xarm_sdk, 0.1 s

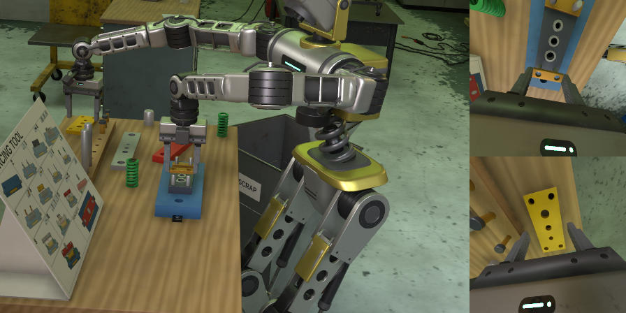R 491 -566 39, 0 0 -100, 83 -56 0, 74. L 406 12 99, 0 0 -100, -90 44 0, 57. Base. Camera 1075 1547 833, -43 -82 -38, -90 44 7
right.set_servo_cartesian([490.6, -566.2, 38.5, 179.8, 0.2, 56.1])
right.set_gripper_position(575)
left.set_servo_cartesian([406.4, 11.7, 99.2, 179.8, -0.2, -115.8])
left.set_gripper_position(443)
base.move(0.0, 0.0, 0.0)

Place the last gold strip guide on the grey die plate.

right.set_servo_cartesian([490.4, -566.3, 38.6, 179.8, 0.2, 56.1])
left.set_servo_cartesian([406.5, 11.7, 96.2, 179.9, -0.2, -115.9])
left.set_gripper_position(360)
